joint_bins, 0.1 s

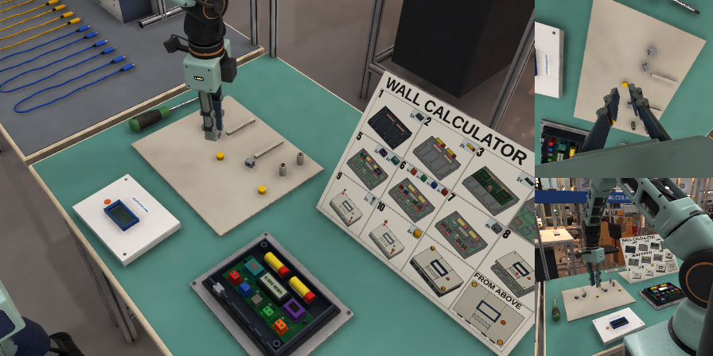R joints -20 44 -14 89 13 49 56, 571 96 100, -1 0 -100, 83 56 -1, 23. Torso joints 424. Base. Camera 140 -582 790, 44 52 -73, 76 -65 0

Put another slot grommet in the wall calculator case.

126 135 130 116 126 132 128 43 128 128 128 128
